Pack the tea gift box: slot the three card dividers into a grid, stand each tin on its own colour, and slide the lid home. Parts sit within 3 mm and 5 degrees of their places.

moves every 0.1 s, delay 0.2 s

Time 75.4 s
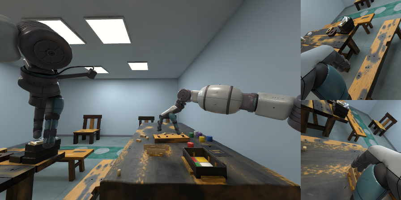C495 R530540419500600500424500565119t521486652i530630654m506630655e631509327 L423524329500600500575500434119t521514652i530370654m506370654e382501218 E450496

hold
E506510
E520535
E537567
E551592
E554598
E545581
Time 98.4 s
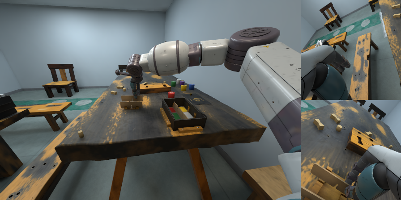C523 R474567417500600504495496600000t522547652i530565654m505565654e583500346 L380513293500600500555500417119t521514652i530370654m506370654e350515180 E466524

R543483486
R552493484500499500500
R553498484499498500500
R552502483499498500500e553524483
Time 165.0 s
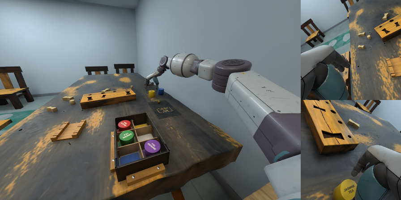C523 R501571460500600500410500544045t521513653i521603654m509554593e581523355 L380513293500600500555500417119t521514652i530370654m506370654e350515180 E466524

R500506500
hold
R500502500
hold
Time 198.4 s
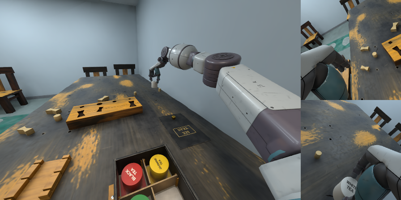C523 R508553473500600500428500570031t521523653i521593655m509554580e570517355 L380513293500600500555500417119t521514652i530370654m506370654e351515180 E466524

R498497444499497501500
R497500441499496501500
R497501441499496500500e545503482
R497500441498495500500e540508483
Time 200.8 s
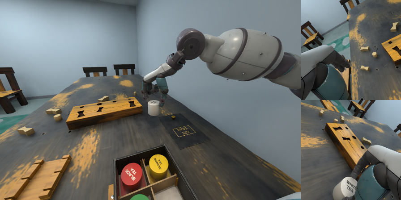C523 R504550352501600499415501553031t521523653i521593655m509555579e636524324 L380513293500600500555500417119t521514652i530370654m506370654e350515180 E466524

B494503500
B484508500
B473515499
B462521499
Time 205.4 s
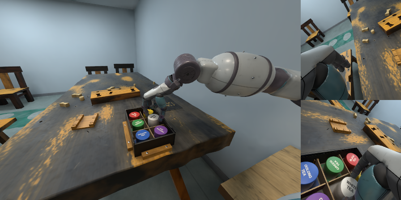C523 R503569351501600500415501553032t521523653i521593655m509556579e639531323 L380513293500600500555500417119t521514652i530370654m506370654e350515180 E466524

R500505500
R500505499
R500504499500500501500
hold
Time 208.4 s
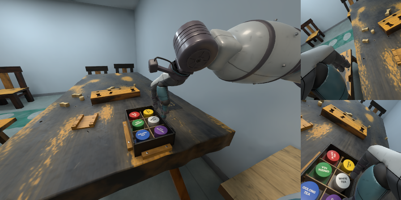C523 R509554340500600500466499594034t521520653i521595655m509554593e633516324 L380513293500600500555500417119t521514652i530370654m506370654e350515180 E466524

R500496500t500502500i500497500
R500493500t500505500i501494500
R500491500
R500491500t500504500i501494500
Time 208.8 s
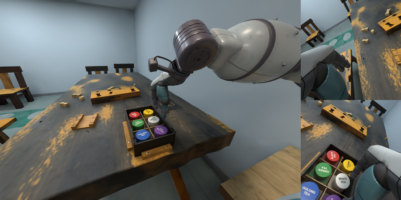C523 R509553340500600500466500594032t521521653i521594655m509554593e633515324 L380513293500600500555500417119t521514652i530370654m506370654e350515180 E466524

Rt500504500
R500498500
Rt499500500i500498500
Rt500503499i500495499m500500499
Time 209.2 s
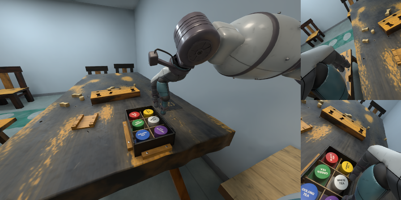C523 R509551340500600500466500594023t522527653i523587655m509554593e633514324 L380513293500600500555500417119t521514652i530370654m506370654e350515180 E466524

Rt500501500i499500500m499500500
R499500502t500502500i500502500
R498498507499500500500
R496497515i500501500
R494495523498500501500
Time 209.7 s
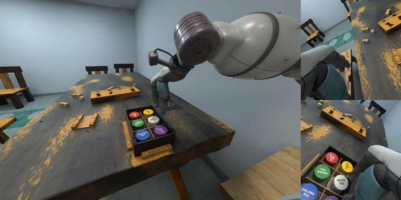C523 R509551340500600500466500594021t521529653i522586655m508554592e633514324 L380513293500600500555500417119t521514652i530370654m506370654e350515180 E466524

R493494532497499501500e493501506
R493493540497499501500
R493494548497499501500
R494494555498499501500
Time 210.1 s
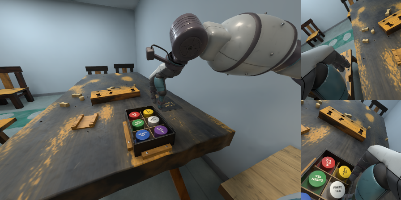C523 R507549349499600497465503594020t521529653i523587655m508554593e631513325 L380513293500600500555500417119t521514652i530370654m506370654e350515180 E466524

R496495562498500502500
R500497567
R504500571
R508501573501500501500e488502510
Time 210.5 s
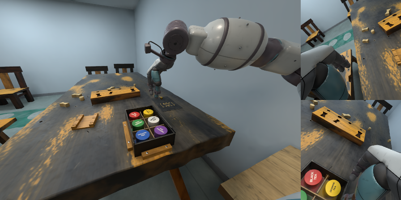C523 R504546371498600492464507593020t521530653i523587655m508554593e627512328 L380513293500600500555500417119t521514652i530370654m506370654e350515180 E466524

R512503574502501501500
R517505572
R520505569504501500500
R523506564505502499500
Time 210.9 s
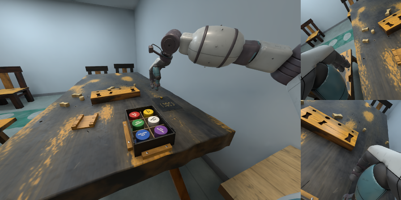C523 R507546401497600491464507593020t521530653i523587655m508554593e621511332 L380513293500600500555500417119t521514652i530370654m506370654e350515180 E466524

R524507558505502499500
R523506550504501498500
R522506542504501498500
R519504534504501498500
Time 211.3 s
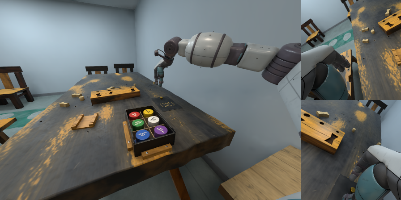C523 R515548427497600495466504594020t521530653i523587655m508554593e616511336 L380513293500600500555500417119t521514652i530370654m506370654e350515180 E466524

R515503525504501499500
R510501515
R505500507
hold
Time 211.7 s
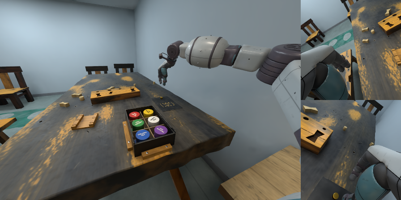C523 R523550442500600499467501594020t521530653i523587655m508554593e613511338 L380513293500600500555500417119t521514652i530370654m506370654e350515180 E466524

hold
R499502499
R500508499
R500517500
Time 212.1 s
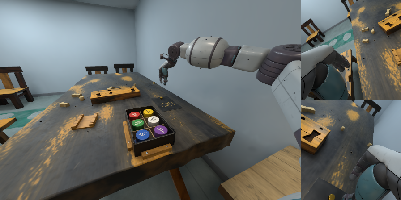C523 R524550444500600500467500595020t521530653i523587655m508554593e613512338 L380513293500600500555500417119t521514652i530370654m506370654e350515180 E466524

R500530500500501499500
R500539500
R500544500
R500542500
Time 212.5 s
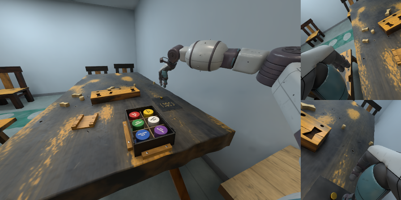C523 R524557444500600500468500595020t521530653i523587655m508554593e614513338 L380513293500600500555500417119t521514652i530370654m506370654e350515180 E466524

R501535500e504514502
R500524499
R500512500
hold
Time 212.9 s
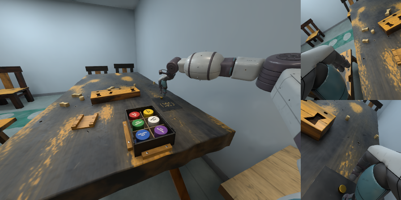C523 R525574444501600500468500595020t521530653i523587655m508554593e616519339 L380513293500600500555500417119t521514652i530370654m506370654e350515180 E466524

hold
hold
R500500500
R499502500
R497504500
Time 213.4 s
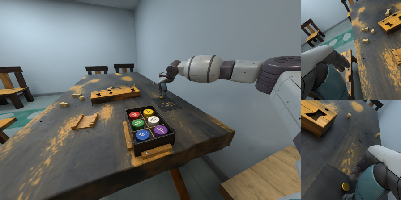C523 R525577444501600500468500595020t521530653i523587655m508554593e616520339 L380513293500600500555500417119t521514652i530370654m506370654e350515180 E466524

R497505500
R497505500
R498506500
R498506500
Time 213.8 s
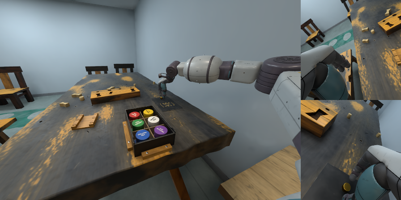C523 R524578444501600500468500595020t521530653i523587655m508554593e615520339 L380513293500600500555500417119t521514652i530370654m506370654e350515180 E466524

R499506501
R499505501
R500506500
R500506500
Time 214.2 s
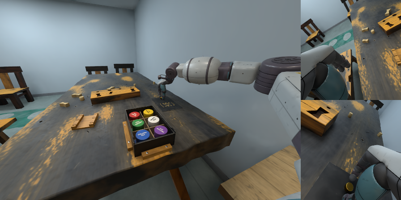C523 R523581444501600500468500595020t521530653i523587655m508554593e615520340 L380513293500600500555500417119t521514652i530370654m506370654e350515180 E466524

R501506500
R500500500
hold
hold
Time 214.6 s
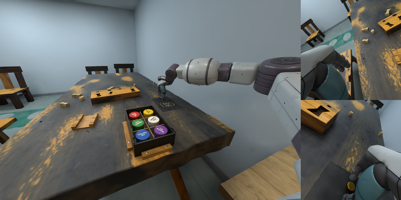C523 R523583445500600500468500595020t521530653i523586655m508554593e615521340 L380513293500600500555500417119t521514652i530370654m506370654e350515181 E466524

hold
hold
hold
Rt500501500i500499500
R500500500500499500500t500504500i500496500
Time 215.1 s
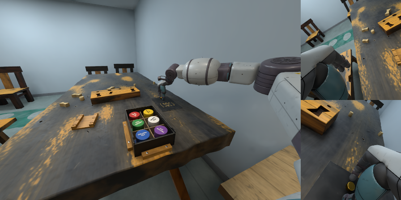C523 R523582444500600500468500595020t521530653i523586655m508554593e615521340 L380513293500600500555500417119t521514652i530370654m506370654e350515180 E466524

Rt500504500
Rt500504500i500495500
Rt500504500i501495500
Ri501495500
Rt500503500i501495500
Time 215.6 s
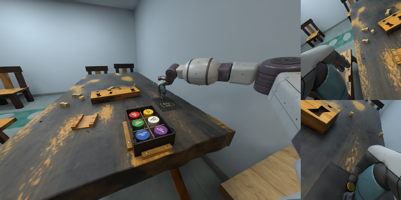C523 R523582444500600500468500595013t522534653i523582655m508554593e615521340 L380513293500600500555500417119t521514652i530370654m506370654e350515180 E466524

Rt500503500i500495500
Rt500504500i500495500
Rt500499500i500499500
Rt500506499i501493498m501500499
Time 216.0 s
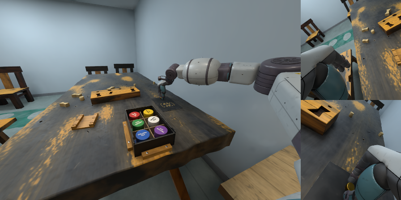C523 R523582444500600500468500595008t522537653i524577655m508554593e615521340 L380513293500600500555500417119t521514652i530370654m506370654e350515180 E466524

Rt501513496i502487495m501500496
Rt502519494i503482493
R500496500i503483494m500500496
R500491500m500500496
R500484500m500500496
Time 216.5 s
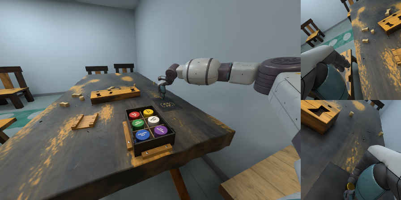C523 R523582444501600500468500595005t522539653i524575654m509554589e615521340 L380513293500600500555500417119t521514652i530370654m506370654e350515180 E466524

R500480500m500500496
R500474499500499500500
R499469499500497500500m500500496
R498466495500492500500
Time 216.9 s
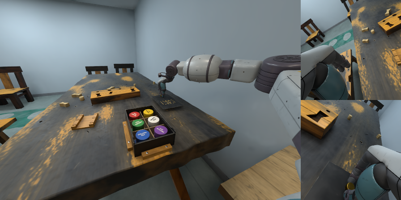C523 R523576444500600500467500595005t522539653i524575654m509554584e615519339 L380513293500600500555500417119t521514652i530370654m506370654e350515180 E466524

R496469489499487500500
R494474481499484500500m500501498
R491479475500482500500
R489486469500481500500
